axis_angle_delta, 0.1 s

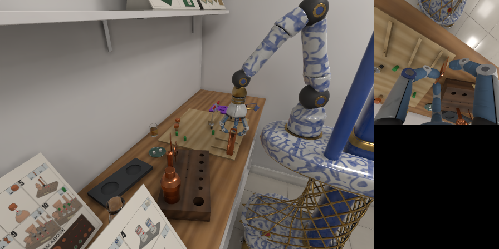R 325 185 121, 1 0 -100, -19 98 0, 33, tips 0 -2 134, 31 18 138, -31 18 138. Base. Camera 44 969 616, 50 -71 -49, -82 -57 -1

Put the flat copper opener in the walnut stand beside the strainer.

position: -0.2 1.4 0.3; rotation: 0.82 0.52 0.24 0.2; gripper: 3.4; thumb: 0.0 0.0 0.0; index: 0.0 0.0 0.0; middle: -0.2 0.0 0.1
base: 0.0 0.0 0.0
